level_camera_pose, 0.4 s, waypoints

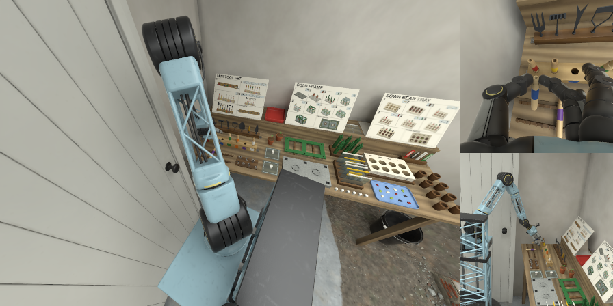R -160 731 840, -5 71 70, 95 25 -19, 8, tips 0 -17 175, 30 95 176, 0 13 177, -30 98 175. Base. Head -63 49. Camera 874, 0 75 66, 100 0 0
R460683460495571570595525481008t500500500i500500500m500500500r500500500 B500500500 E500500

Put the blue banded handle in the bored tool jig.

R475677463515535592597510480000t500509497m500487495r500498501
